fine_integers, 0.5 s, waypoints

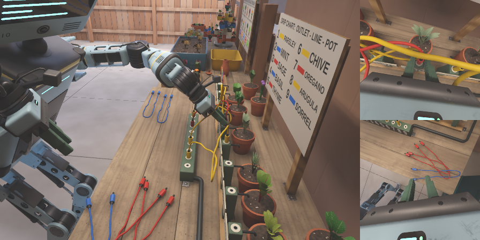R 403 -344 1066, 39 25 -89, 55 -83 1, 27. L 775 44 933, 72 -1 -70, -1 -100 0, 24. Base. Camera 691 -724 1370, -9 86 -50, 99 11 2
40280,-34389,106592,-28080,-8517,-6841,2738,77483,4409,93307,28857,-100,12231,2441,0,0,0

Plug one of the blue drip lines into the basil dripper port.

40264,-34396,106562,-28083,-8514,-6836,2738,76152,4426,94406,28870,-98,12212,2433,-1,17,-1
